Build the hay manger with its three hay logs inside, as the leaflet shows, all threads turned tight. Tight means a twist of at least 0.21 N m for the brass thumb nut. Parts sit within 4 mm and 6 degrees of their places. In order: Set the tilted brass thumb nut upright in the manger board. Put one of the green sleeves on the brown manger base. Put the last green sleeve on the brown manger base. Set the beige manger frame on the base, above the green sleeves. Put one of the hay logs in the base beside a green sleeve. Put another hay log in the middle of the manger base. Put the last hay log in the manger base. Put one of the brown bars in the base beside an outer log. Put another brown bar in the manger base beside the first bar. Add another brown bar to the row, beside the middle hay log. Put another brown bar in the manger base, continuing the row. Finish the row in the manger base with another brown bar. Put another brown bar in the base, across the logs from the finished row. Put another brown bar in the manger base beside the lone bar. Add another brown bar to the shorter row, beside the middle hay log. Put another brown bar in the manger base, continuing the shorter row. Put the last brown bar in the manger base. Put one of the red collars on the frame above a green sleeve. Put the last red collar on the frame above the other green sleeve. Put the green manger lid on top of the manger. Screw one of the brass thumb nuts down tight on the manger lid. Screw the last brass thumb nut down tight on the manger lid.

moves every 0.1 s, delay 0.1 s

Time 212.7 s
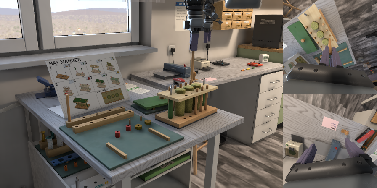C518 R623555742500600500458500409094e673471790 L559540538500600500502500400011e619441512

hold
hold
hold
hold
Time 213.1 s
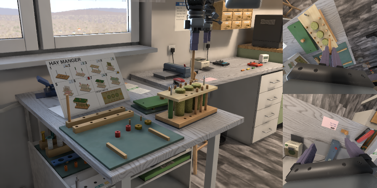C518 R622555742500600500458500409094e673471791 L558540537500600500503500400011e620441513

hold
L500508500
L501517500
L501522499
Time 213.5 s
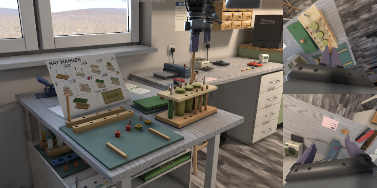C518 R623555742500600500458500409094e673471791 L558543537500600500503500400011e620441513

L501522499
L500518500
L500513500
L500506499
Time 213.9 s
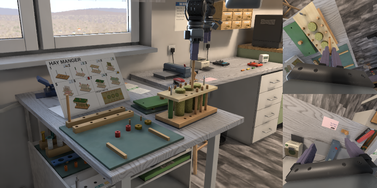C518 R623555742500600500458500409094e673471791 L559551537500600500503500400011e616443512

hold
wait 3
L499500501
hold
hold
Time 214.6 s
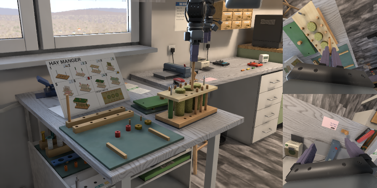C518 R623555742500600500458500409094e673471791 L559552537500600500503500400011e615443512

hold
hold
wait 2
L501506500
L502512500
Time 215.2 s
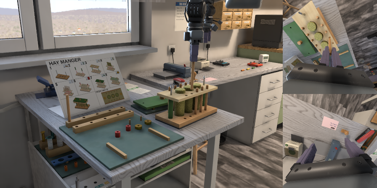C518 R623555742500600500458500409094e673471791 L558553537500600500503500400011e615443512

L501512501
L501510500
L500508500e498505499
L500507500
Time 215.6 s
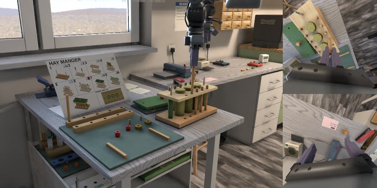C518 R623555742500600500458500409094e673471791 L559557537500600500503500400011e613444512

L500511500
L500518500
L500527500
L500534500
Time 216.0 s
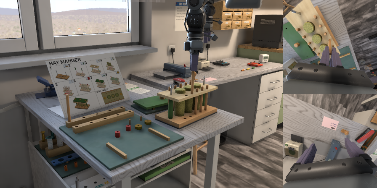C518 R623555742500600500458500409094e673471791 L559564537500600500503500400011e610446512

L500537500
L500535500e479513501
L500529500e481513502
L500521500
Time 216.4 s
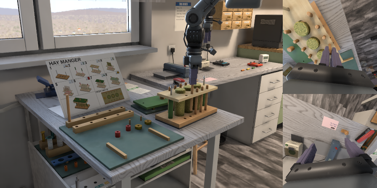C518 R623555742500600500458500409094e673471791 L559580537500600500503500400011e600452512

L501515499
L500511500
L500510500
L500510500
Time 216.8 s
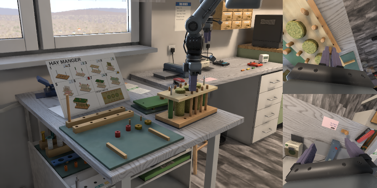C518 R623555742500600500458500409094e673471791 L559586537500600500503500400011e594455513

L500509500
L500507500
hold
hold
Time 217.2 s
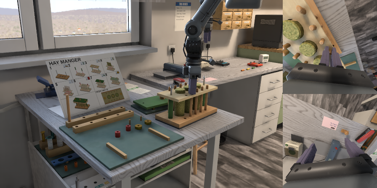C518 R623555742500600500458500409094e673471791 L559590537500600500503500400011e591456514

L501501500
hold
L500501500500500500510
hold
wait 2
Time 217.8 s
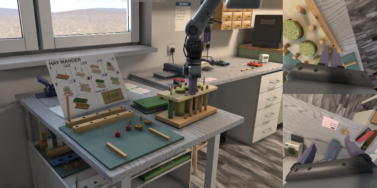C518 R623555742500600500458500409094e673471791 L559590537500600500503500400020e591456514

hold
hold
hold
L500490500
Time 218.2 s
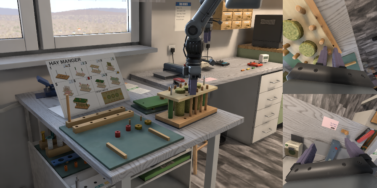C518 R623555742500600500458500409094e673471791 L559590537500600500503500400021e591456514

L499480499
L495477494
L489480489500500500509
L479487481500499500500
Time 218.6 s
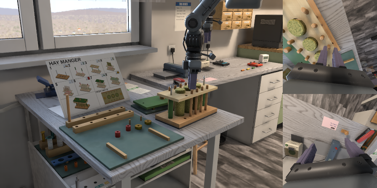C518 R623555742500600500458500409094e673471791 L557582535500600500503500400021e596453513

L471495473500498500500e493506501
L465499467500498500500e487509502
L463500464500498500500
L462499464500498500500
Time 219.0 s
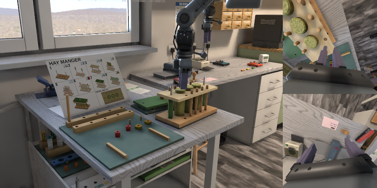C518 R623555742500600500458500409094e673471791 L544580523500600500505500400021e594455513

L462499464500498500500
L462500464499498500500
L462500464499498500500
L462500464
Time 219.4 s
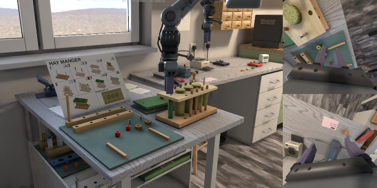C518 R623555742500600500458500409094e673471791 L527580507500600500508500400030e583458517

L463500464500498500500
L468500469
L474500474499499500500
L482500481
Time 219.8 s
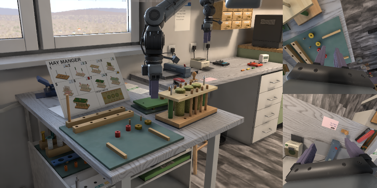C518 R622555742500600500458500409094e673471791 L512580494501600501510501401030e567466525

L489500488499499501500
L495500494
hold
hold
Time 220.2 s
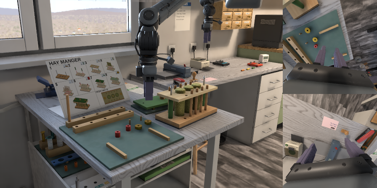C518 R623555742500600500458500409094e673471791 L507580489500600500511500401030e560472531

hold
B501501499
B503508492
B507519480
B512532466
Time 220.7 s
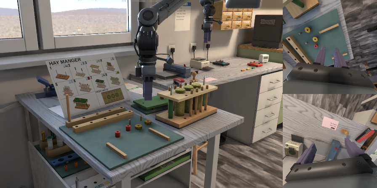C518 R623555742500600500457500410094e673471790 L505580490500600500511500401030e558472531

L497498498 B517543455
B521551447
B522554442
B522554441
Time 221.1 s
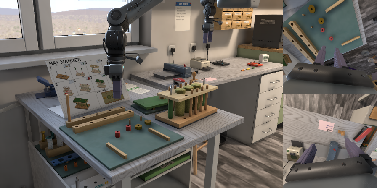C518 R621555731500600500446500416094e677471773 L472580497500600500498500400030e530472531

B521551445
B518544454
B513534464
B508521477
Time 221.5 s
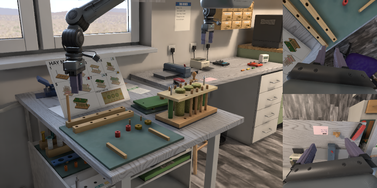C518 R617555720500600500434500425094e679471751 L434580511500600500482500402030e494472537

B503508490
hold
hold
hold
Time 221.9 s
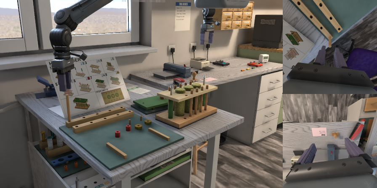C518 R616555716500600500429500429094e680471745 L421580518500600500477500403030e485472540

hold
hold
hold
hold
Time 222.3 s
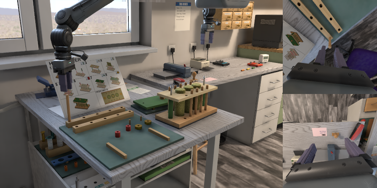C518 R616555716500600500429500429094e680471745 L421580518500600500477500403030e485472539

L500500499
hold
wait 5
L501500500
hold
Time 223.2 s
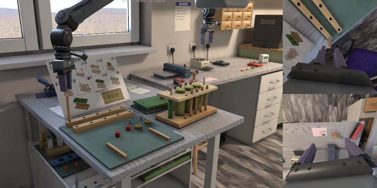C518 R616555716500600500429500429094e680471745 L421580517500600500477500403030e485472539

L501500499
hold
hold
hold
L500507501
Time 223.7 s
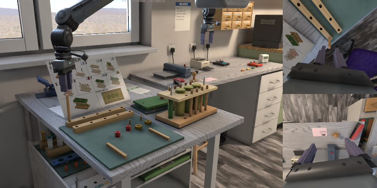C518 R616555716500600500429500429094e680471745 L421580517500600500477500403030e486472539

L500515501
L501518501
L501517500
L500514499
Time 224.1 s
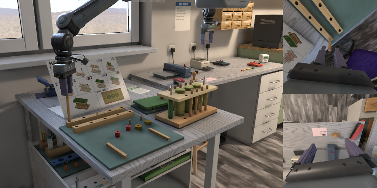C518 R616555716500600500429500429094e680471745 L422585518500600500477500403030e485476541

L500511500
hold
hold
hold
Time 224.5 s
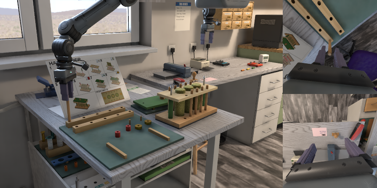C518 R616555716500600500429500429094e680471745 L422590518500600500477500403030e485480544

L500500500500500500470
hold
hold
hold
